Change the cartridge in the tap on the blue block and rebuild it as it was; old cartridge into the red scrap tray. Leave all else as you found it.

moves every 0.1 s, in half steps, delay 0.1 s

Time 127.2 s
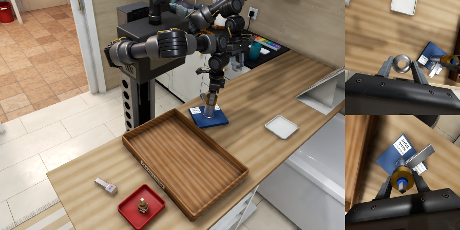C542 R558688492500600500524500597054e506603463 L595665532523593471422500438049e605585605

hold
hold
R500500500500500500513
hold
hold
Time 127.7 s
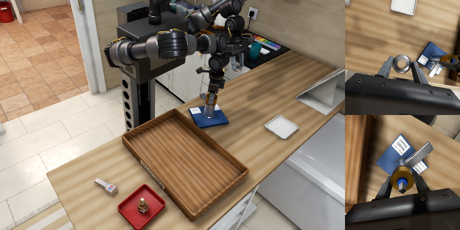C542 R558688492500600500525500597056e506604463 L595665532523593471422500438049e605585605

hold
R500500500500478500500e497490503
R500500500500440500500
R500498500500404500500
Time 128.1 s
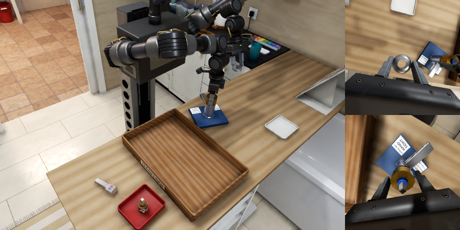C542 R558689492500600500521500598067e506603463 L595665532523593471422500438049e605584605

R499500501500386500500e494476513
R500500500500376500500
R500500500500374500500
R500500500500374500500e494476516
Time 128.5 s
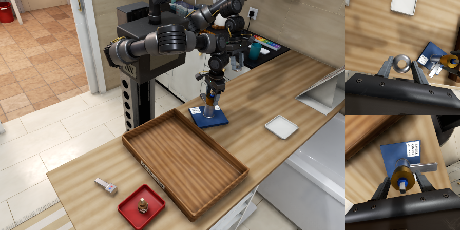C542 R558689492500600500443500582067e505598467 L594665532523593471422500438049e605584605

R499498499500374500500
R499498499500374500500
R499500501500376500500e496474520
R500500500500374500500
